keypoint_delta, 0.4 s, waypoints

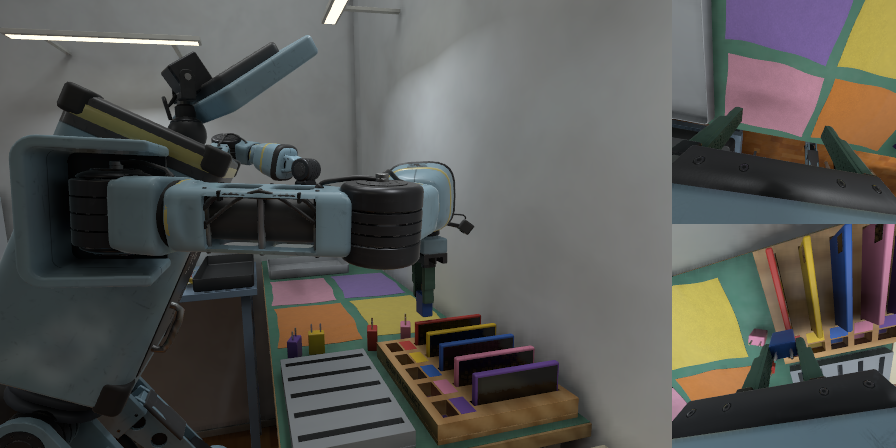R 167 245 720, 1 100 0, 20 0 -98, 33. L -91 193 1152, 0 100 0, 20 0 -98, 110. Base. Camera 1176, 0 13 99, 100 3 0

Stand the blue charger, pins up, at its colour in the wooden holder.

R461510384498501495498501504 L500500500500500500500500500 B500500500
